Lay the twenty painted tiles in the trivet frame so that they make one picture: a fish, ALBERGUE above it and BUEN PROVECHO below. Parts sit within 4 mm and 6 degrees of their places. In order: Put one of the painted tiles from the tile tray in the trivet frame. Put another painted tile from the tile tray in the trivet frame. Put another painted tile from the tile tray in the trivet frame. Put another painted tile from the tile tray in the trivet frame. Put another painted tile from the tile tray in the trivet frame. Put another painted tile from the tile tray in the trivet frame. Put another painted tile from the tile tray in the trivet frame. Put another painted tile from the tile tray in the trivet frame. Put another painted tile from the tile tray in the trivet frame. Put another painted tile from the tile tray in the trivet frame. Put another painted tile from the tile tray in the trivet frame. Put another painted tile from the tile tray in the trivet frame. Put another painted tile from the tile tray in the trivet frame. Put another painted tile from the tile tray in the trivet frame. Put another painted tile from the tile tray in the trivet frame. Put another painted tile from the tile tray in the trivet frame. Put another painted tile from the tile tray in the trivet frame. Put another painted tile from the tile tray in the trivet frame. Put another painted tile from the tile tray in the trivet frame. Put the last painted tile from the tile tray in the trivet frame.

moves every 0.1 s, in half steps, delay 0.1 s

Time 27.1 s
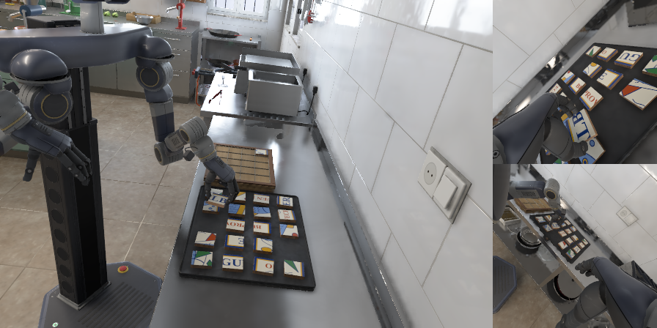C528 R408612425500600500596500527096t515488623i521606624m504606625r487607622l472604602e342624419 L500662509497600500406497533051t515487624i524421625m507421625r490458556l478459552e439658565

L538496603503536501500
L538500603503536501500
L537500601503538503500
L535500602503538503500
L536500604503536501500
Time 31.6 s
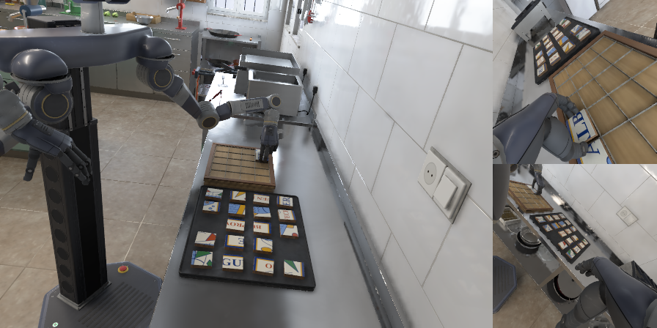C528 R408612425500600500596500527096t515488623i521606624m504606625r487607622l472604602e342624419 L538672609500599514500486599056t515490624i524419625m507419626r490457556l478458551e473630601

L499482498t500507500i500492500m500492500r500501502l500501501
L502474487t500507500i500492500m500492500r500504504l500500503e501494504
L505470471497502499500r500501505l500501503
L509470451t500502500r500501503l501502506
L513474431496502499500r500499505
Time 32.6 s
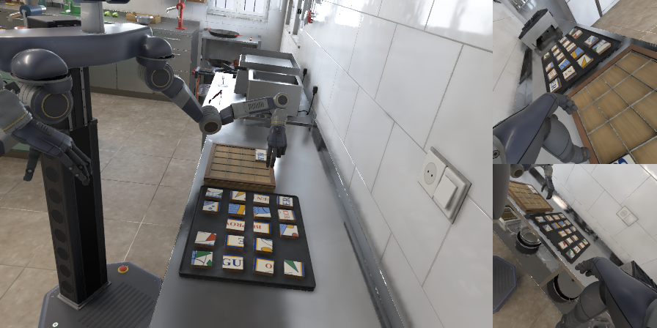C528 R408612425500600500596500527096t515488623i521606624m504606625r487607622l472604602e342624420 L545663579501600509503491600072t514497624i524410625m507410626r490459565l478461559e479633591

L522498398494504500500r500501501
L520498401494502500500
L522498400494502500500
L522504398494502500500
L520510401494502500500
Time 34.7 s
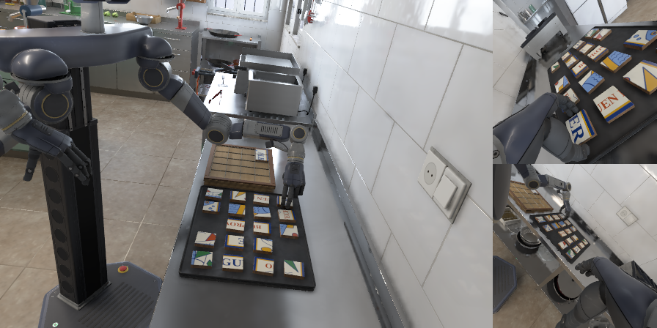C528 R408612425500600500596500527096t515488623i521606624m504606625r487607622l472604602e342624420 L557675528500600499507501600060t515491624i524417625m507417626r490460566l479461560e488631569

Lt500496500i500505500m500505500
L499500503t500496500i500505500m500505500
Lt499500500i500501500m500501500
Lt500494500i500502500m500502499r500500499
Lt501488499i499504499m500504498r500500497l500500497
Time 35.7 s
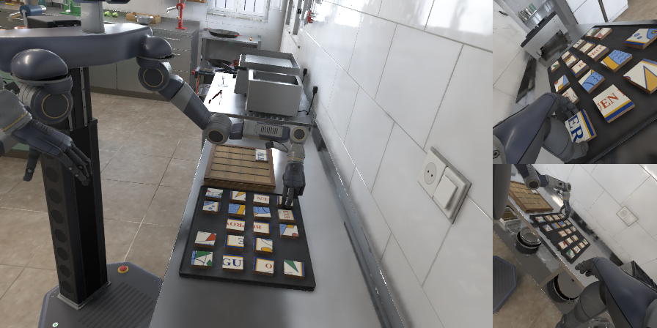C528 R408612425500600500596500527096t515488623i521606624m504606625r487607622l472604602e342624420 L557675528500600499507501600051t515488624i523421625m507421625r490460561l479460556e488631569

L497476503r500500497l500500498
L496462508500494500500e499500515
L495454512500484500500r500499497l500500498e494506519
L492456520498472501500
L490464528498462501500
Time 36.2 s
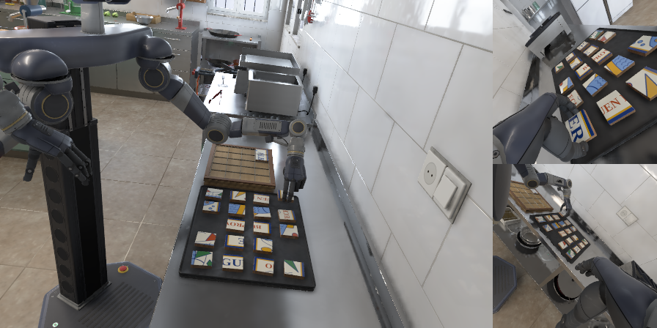C528 R408612425500600500596500527096t515488623i521606624m504606625r487607622l472604602e342624419 L556666530500600499495501600051t515488624i523421625m506421625r491459557l479460553e486633572

L489474537497454499500r499499499l500499499
L488482540497448499500
L486490542496444499500
L486496542497444499500r500498499l500499499
L486500542497444499500
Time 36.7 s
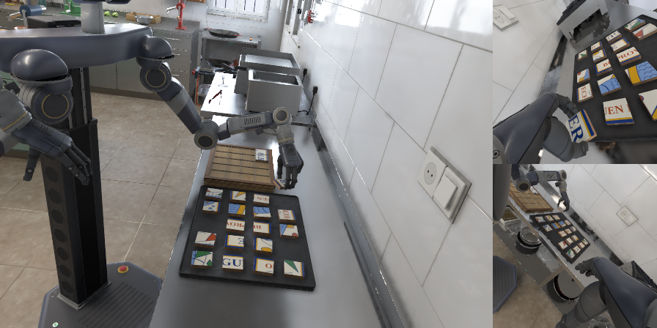C528 R408612425500600500596500527096t515488623i521606624m504606625r487607622l472604602e342624419 L553662540502600497453504588051t515488624i523421625m506421625r490459557l478459552e473644576

L486500540497446499500
L486500540497446499500
L488498542499444498500
L488498542499444498500
L486498540499444498500
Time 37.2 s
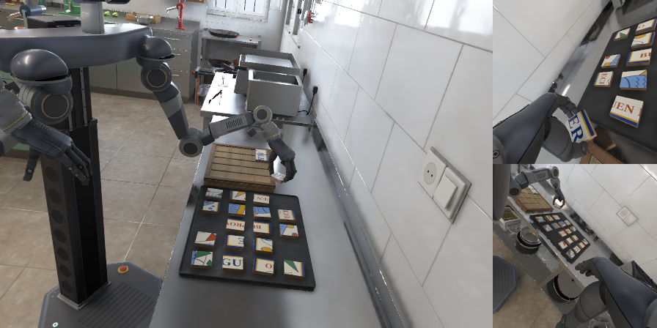C528 R408612425500600500596500527096t515488623i521606624m504606625r487607622l472604602e342624419 L550662551505600497415506553051t515488624i523421625m506421625r490457556l478458551e460652573

L486500540499444498500
L486500540499446498500
L488500540499446498500
L488498540499444498500
L488498540499444498500
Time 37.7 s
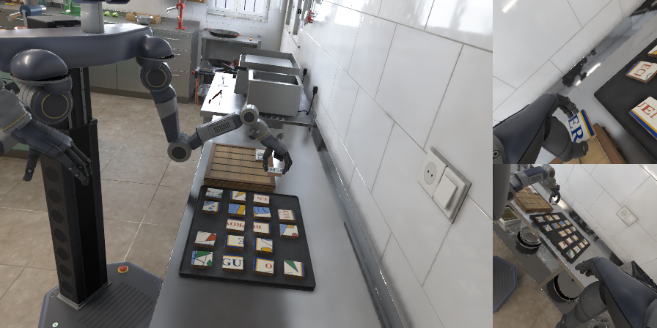C528 R408612425500600500596500527096t515488623i521606624m504606625r487607622l472604602e342624419 L547662563509600500400509497051t515488624i523421625m506421625r490457556l478458551e452655569

L486500540501444497500t500485498i500508499
L488500540501444497500
L488500542501444497500
L488500542502444499500
L488498540502444499500
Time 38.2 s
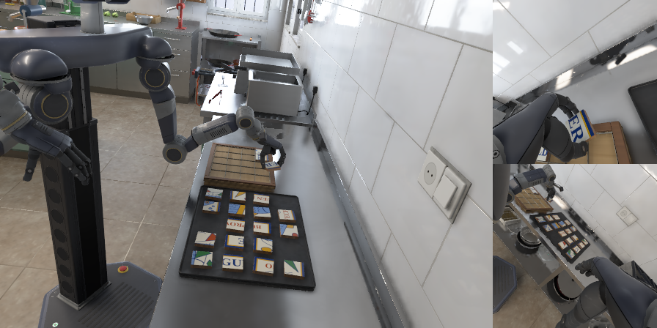C528 R408612425500600500596500527096t515488623i521606624m504606625r487607622l472604602e342624419 L544662574509599505416511447051t515488624i524422625m506421625r490457556l478458551e451656567

L488498540501444497500e518494505
L488500540501446497500
L488498542502444499500
L488500540502444499500
L488504542504444499500
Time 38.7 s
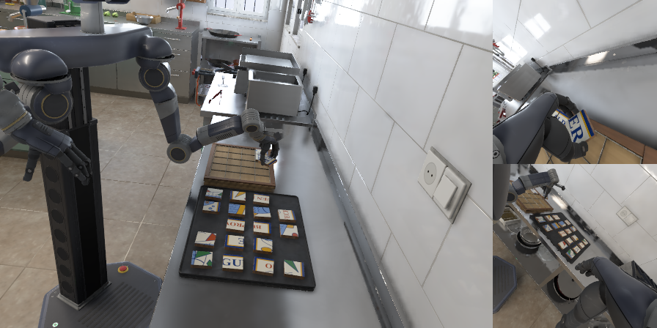C528 R408612425500600500596500527096t515488623i521606624m504606625r487607622l472604602e342624419 L541662584507599511450513415051t515488624i524422625m506421625r490457556l478458551e457654567

L488508542502446499500
L491512537502452499500
L492516532503458501500
L493518523503468501500
L495518516500478500500
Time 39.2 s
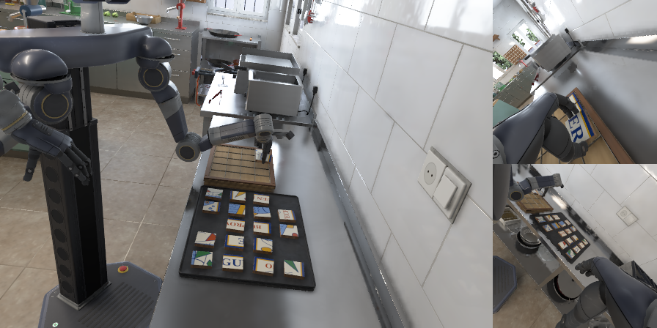C528 R408612425500600500596500527096t515488623i521606624m504606625r487607622l472604602e342624419 L538666594501599515495516401051t515488624i524422625m506421625r490457556l478458551e464650566

L495512510500488500500
L497506505
L499502503500498500500
L498500501
hold
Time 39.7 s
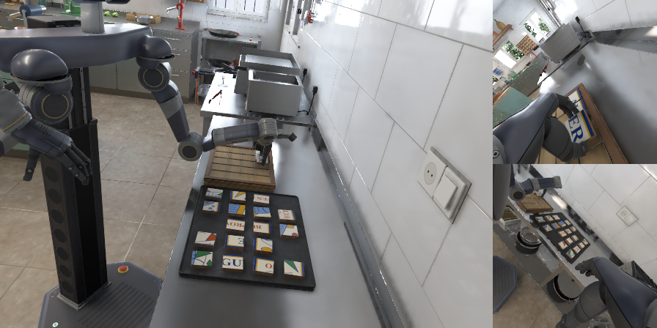C528 R408612425500600500596500527096t515488623i521606624m504606625r487607622l472604602e342624419 L538668595500599516501516401051t515488624i524422625m506421625r490457556l478458551e465650566

hold
hold
hold
hold
L499500503
hold
L499498503
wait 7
L499500496502500499500
L498500492503500501500
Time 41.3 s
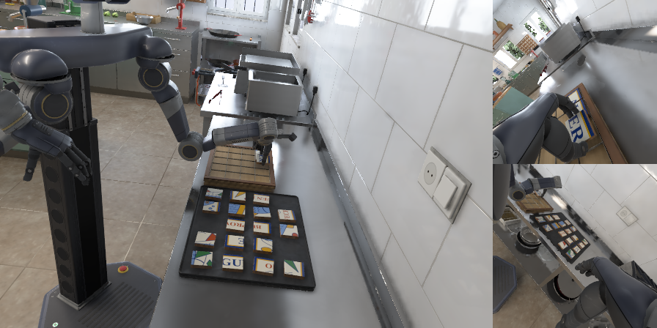C528 R408612425500600500596500527096t515488623i521606624m504606625r487607622l472604602e342624419 L538668595500599516501516401051t515488624i524422625m506421625r490457556l478458551e465650566

L496506495
L498512501
L499516503
L498516501
L498512501
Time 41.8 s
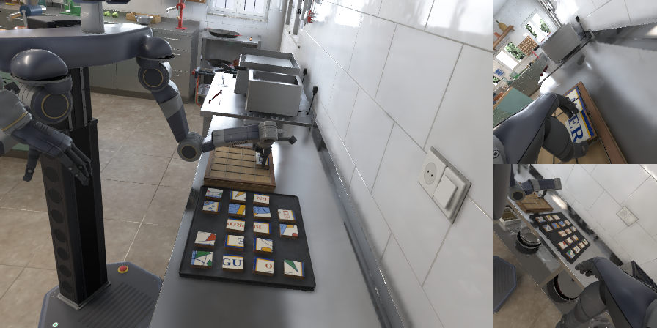C528 R408612425500600500596500527096t515488623i521606624m504606625r487607622l472604602e342624419 L538671595499599517500517401051t515488624i524422625m506421625r490457556l478458551e464651565

L500508500
hold
L498500501t502485498
hold
hold
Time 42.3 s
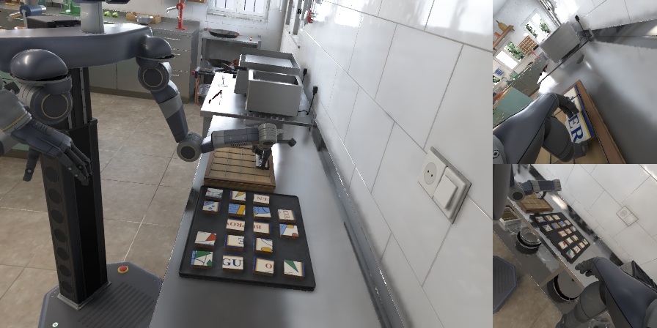C528 R408612425500600500596500527096t515488623i521606624m504606625r487607622l472604602e342624419 L538672594499599517500517401051t515488624i524422625m506421625r490457556l478458551e464651565

Lt501492500i500504500m500504499
Lt499500500i500501500m500501500
L498498501t500502500i500498500m500498500
Lt500502500i500497500m500497500
L500492500t500503500i500496500m500496500
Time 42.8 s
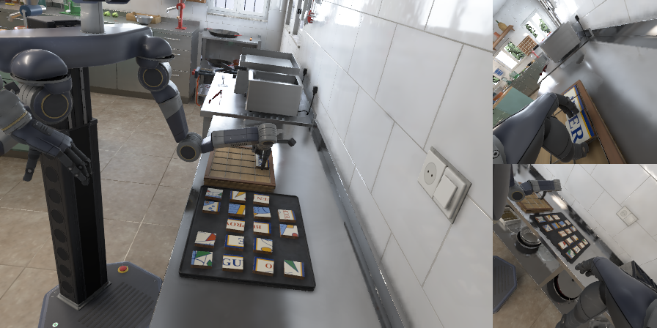C528 R408612425500600500596500527096t515488623i521606624m504606625r487607622l472604602e342624419 L538672594499599517500517401055t515490624i524420625m506420625r490457556l478458551e464651565

L499482498t500507500i500492500m500490500r500501502l500501501
L496474489500504500500i500491500m500490500r500503503l501502505
L493472473500510500500m500493500r500501505l500501503
L490474451498516501500m500498500r500501503l501501506
L485476429498520501500r500499505l500501504
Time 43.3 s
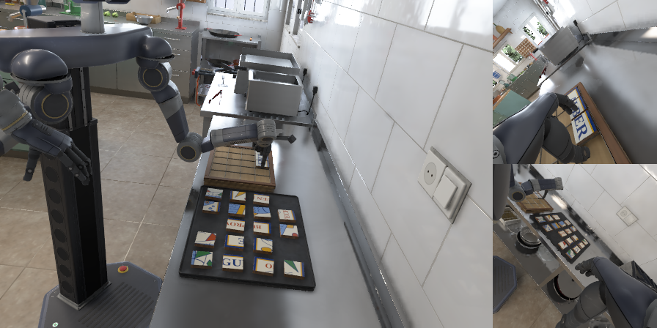C528 R408612425500600500596500527096t515488623i521606624m504606625r487607622l472604602e342624419 L536665586501599516492516402072t515497624i524410625m506409625r490459561l478460556e463651564

L484482413498526501500r500501505
L483488402496530501500r500501505l500501502
L481494397496530501500e486506488
L481498397496530501500l501500501
L481500397494530502500
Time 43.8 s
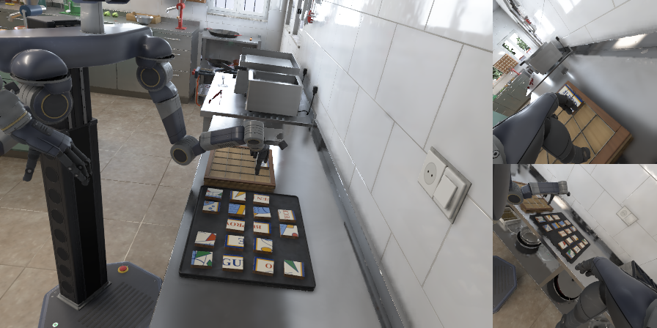C528 R408612425500600500596500527096t515488623i521606624m504606625r487607622l472604602e342624419 L532663561504599513468514406072t515497624i524410625m506410625r490460566l478461559e459653560

L481498397494532502500
L482498399496532501500
L482500399496530501500
L482500399496530501500
L484500398497532503500
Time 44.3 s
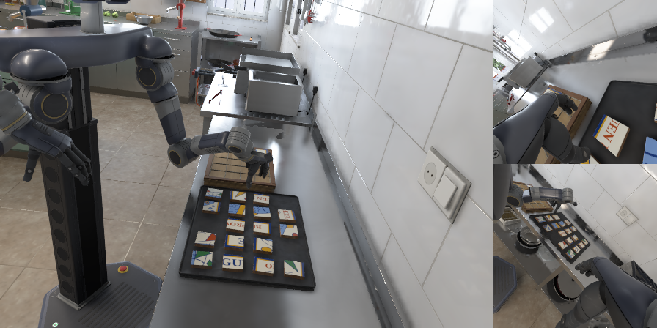C528 R408612425500600500596500527096t515488623i521606624m504606625r487607622l472604602e342624419 L527663532506599509441510420072t515497624i524410625m506410625r490460566l479461559e459653554

L484498398497532503500
L481500397496530501500
L481498397496530501500e518486471
L482498399497532503500e522484470
L484498400497532503500
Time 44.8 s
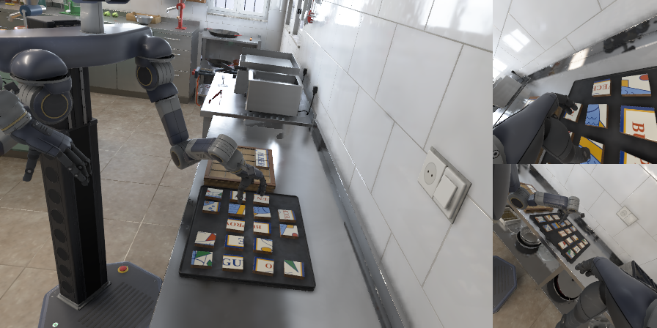C528 R408612425500600500596500527096t515488623i521606624m504606625r487607622l472604602e342624419 L523663503505600505420507440072t515497624i524410625m506410625r490460566l479461559e463649545

L484500398495530504500
L482498399497530503500
L482498399497532503500
L484498398497532503500
L484500398497530503500
